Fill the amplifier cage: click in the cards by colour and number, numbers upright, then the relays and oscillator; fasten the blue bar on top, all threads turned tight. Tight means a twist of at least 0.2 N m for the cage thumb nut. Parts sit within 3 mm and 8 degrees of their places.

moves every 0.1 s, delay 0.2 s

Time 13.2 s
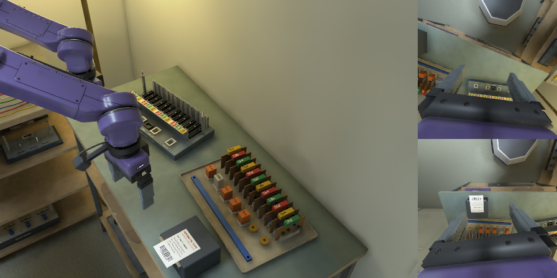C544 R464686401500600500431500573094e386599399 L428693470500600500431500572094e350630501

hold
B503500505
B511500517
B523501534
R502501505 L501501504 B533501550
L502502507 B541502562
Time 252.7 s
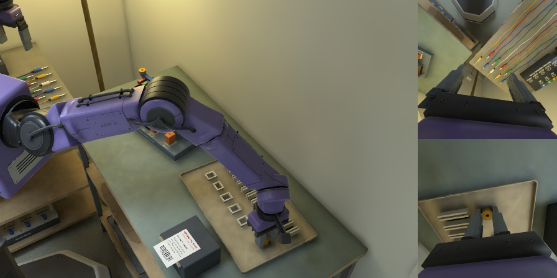C544 R543753413500600500412500452025e483638420 L348693559500600500408500540094e268633532

R483461541
R479465551500498501500
R476472558500497501500
R475477562500495501500
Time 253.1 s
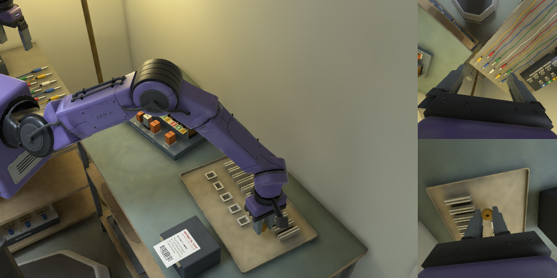C544 R539742421501600500412501452025e477627426 L347693559500600500408500540094e268633532

R473481564500494500500
R473483565500494500500
R472485565500493500500
R473486565500493501500e480487534
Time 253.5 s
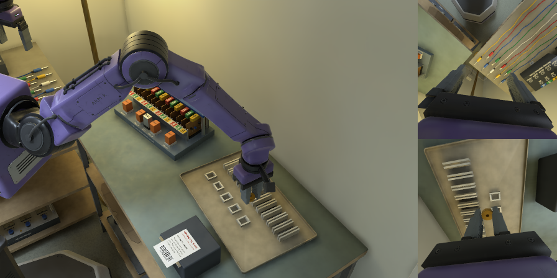C544 R532734441501600500415501448025e471619436 L348693559500600500408500540094e268633532

R473486565500493501500
R473486565500493501500
R473486565500492500500
R473486565501492500500
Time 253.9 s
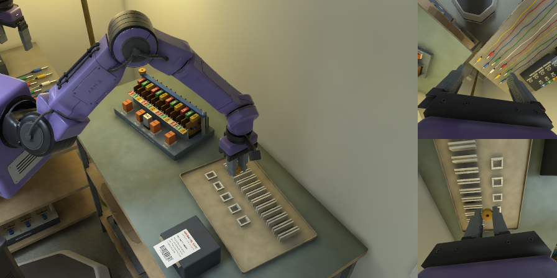C544 R523730461500600500419500441025e464615447 L347693559500600500408500540094e268633532

R473486565501493500500
R473486565501493501500
R473486566500494500500
R473486565500494500500
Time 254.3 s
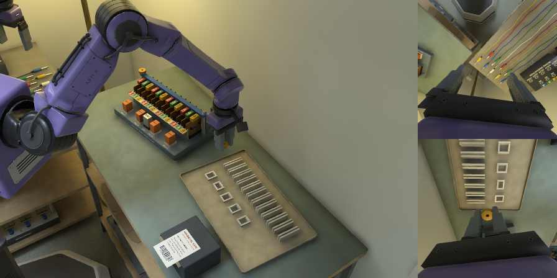C544 R514725482501600500424500435025e458614455 L347693559500600500408500540094e268633532

R474487563500496500500e480504529
R475489558e483506527
R480494547e487508523
R485499535e492508518
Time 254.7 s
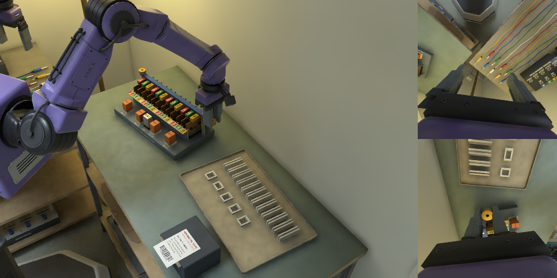C544 R506721502501600499428500431025e452615464 L347693559500600500408500540094e268633532

R491502521501499500500
hold
hold
hold
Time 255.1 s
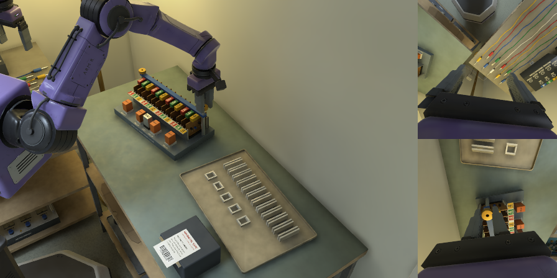C544 R501720513500600500429500430025e449617469 L347693560500600500408500540094e268633532

hold
R500504500
R500508500500500501500
R500510500
R500509500
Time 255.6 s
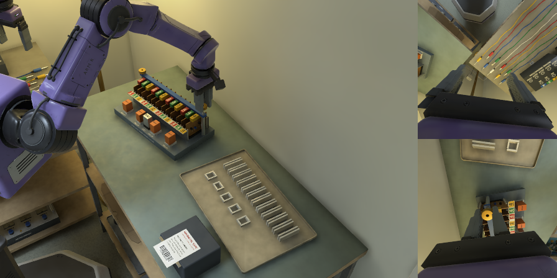C544 R501721514500600500429500430025e450617469 L347693559500600500408500540094e268633532

R500508500
R500507500
R500506500
hold
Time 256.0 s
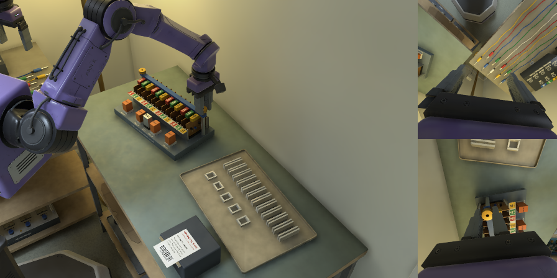C544 R501724514500600500429500430025e451618470 L347693559500600500408500540094e268633532

hold
hold
R500500500
hold
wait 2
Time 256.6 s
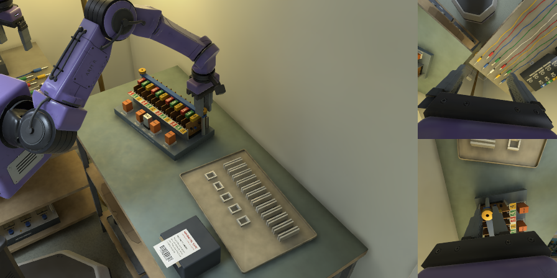C544 R501725514500600500429500430025e451619470 L347693559500600500408500540094e268633532

hold
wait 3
R500501500500521500504
R500502501500542500500
R500502501500560500500
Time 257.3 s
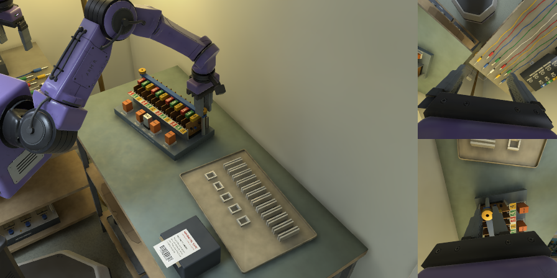C544 R501725514500600500426500432025e451619470 L347693559500600500408500540094e268633532

R500502501500567500500
R500502501500569500500e481508520
R500502501500569500500
R501502501499570500500
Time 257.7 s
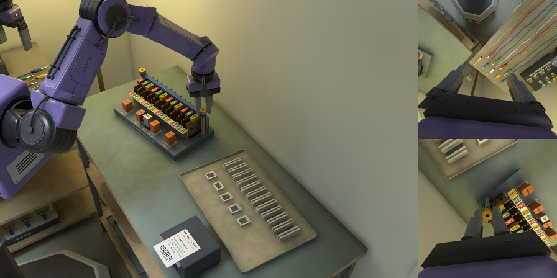C544 R501725514500600500400500493025e446620475 L347693559500600500408500540094e268633532

R501502501499570500500
R501502501500570500500
R501502501500570500500
R501502501500570499500e485511515
